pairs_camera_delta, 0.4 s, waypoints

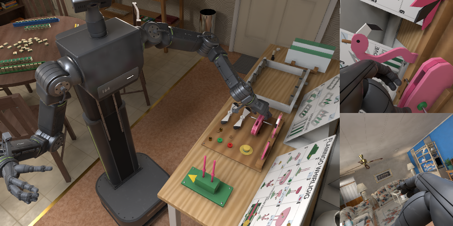R -349 182 689, 98 14 13, 6 40 -91, 81, tips 13 -10 103, 18 89 104, 3 90 105, -11 90 102, -24 88 86. L 436 10 1215, 32 32 89, -83 -37 42, 38, tips 13 -14 104, 20 -64 105, 5 -65 105, -8 -34 55, -18 -32 50. Base. Camera 981, -4 -71 -70

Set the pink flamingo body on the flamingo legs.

R: position x=+0 y=+0 z=+0 rotation rx=-0.1 ry=+0.1 rz=+0.0 | L: position x=+15 y=+10 z=+32 rotation rx=-0.3 ry=-0.1 rz=-0.6 grip=+1 thumb thumb_x=+0 thumb_y=+1 thumb_z=+0 middle middle_x=+0 middle_y=+0 middle_z=-1 ring ring_x=+0 ring_y=+0 ring_z=+0 little little_x=+0 little_y=+0 little_z=+0
